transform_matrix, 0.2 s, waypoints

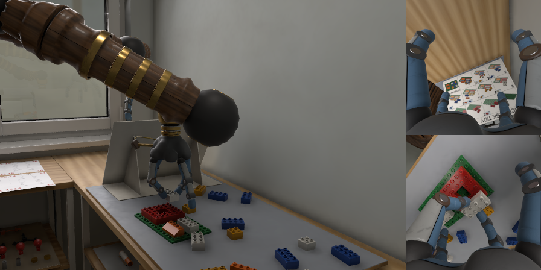R 549 -40 87, 0 0 -100, 100 8 0, 25, tips 0 -22 177, 115 0 177, 0 22 177, -116 0 177. L 725 556 253, 10 -23 -97, 92 38 0, 195, tips 0 110 179, 110 0 179, 0 -110 179, -110 0 179. Base. Camera 33 -1056 469, 52 84 -18, 85 -52 2
right matrix: -0.084 0.996 -0.002 0.549 0.996 0.084 -0.001 -0.040 -0.001 -0.003 -1.000 0.087; gripper: 0.025; thumb: 0.000 -0.022 0.177; index: 0.115 0.000 0.177; middle: 0.000 0.022 0.177; ring: -0.116 0.000 0.177
left matrix: -0.371 0.923 0.100 0.725 0.894 0.384 -0.229 0.556 -0.250 0.005 -0.968 0.253; gripper: 0.195; thumb: 0.000 0.110 0.179; index: 0.110 0.000 0.179; middle: 0.000 -0.110 0.179; ring: -0.110 0.000 0.179
base: 0.000 0.000 0.000

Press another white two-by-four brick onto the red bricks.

right matrix: -0.083 0.997 -0.001 0.549 0.997 0.083 -0.001 -0.040 -0.001 -0.001 -1.000 0.087; gripper: 0.010; thumb: 0.000 0.002 0.162; middle: 0.000 -0.013 0.154; ring: -0.116 0.000 0.176
left matrix: -0.371 0.923 0.100 0.725 0.895 0.384 -0.228 0.556 -0.249 0.005 -0.969 0.253
